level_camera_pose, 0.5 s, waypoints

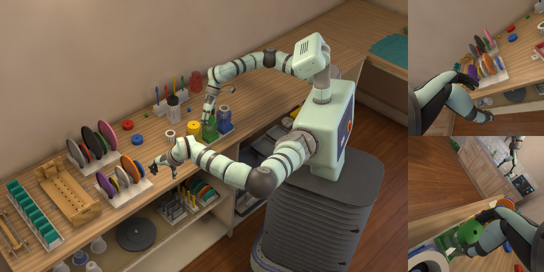R 23 1245 1455, 0 100 0, -48 0 -88, 48, tips 13 9 104, 20 70 105, 5 70 105. L -143 1159 1050, 0 100 0, 94 0 -34, 60, tips 13 -3 104, 20 -75 105, 6 -76 105. Base. Camera 1361, 0 68 73, 100 0 0
R506811614500600500452500412048t500500500i500500500m500500500 L464790513500600500594500466060t500500500i500500500m500500500 B500500500

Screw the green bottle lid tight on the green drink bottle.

R506812613500600500400500494033t501520497i499489499m500489498 L464790512500600500594500466060m500499500
